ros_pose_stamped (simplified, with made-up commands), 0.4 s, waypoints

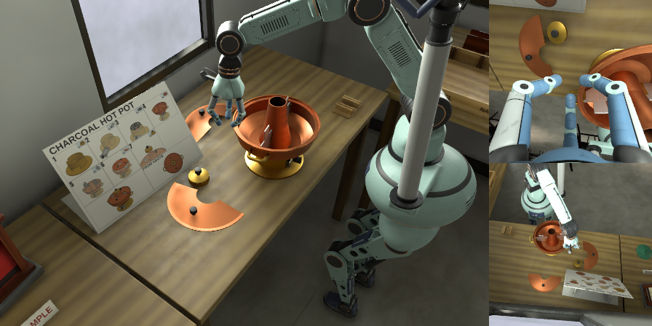R 439 338 1073, -2 13 -99, -50 -86 -11, 32, tips 0 -24 147, 21 12 146, -21 12 147. Base. Camera -180 1103 1888, 41 -57 -71, -81 -59 0
pose: {position: {x: 0.4391, y: 0.3381, z: 1.0728}, orientation: {x: -0.964, y: 0.258, z: 0.025, w: 0.062}}
gripper: {position: 0.0321}
thumb: {thumb_x: 0.0000, thumb_y: -0.0243, thumb_z: 0.1468}
index: {index_x: 0.0207, index_y: 0.0123, index_z: 0.1462}
middle: {middle_x: -0.0206, middle_y: 0.0119, middle_z: 0.1465}
base: {forward: 0.0000, left: 0.0000, turn_left: 0.000}

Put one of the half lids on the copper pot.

pose: {position: {x: 0.4251, y: 0.4569, z: 0.9845}, orientation: {x: -0.997, y: 0.074, z: 0.001, w: 0.030}}
thumb: {thumb_x: 0.0000, thumb_y: -0.0245, thumb_z: 0.1459}
index: {index_x: 0.0208, index_y: 0.0124, index_z: 0.1462}
middle: {middle_x: -0.0206, middle_y: 0.0125, middle_z: 0.1465}
base: {forward: -0.0001, left: 0.0002, turn_left: 0.000}
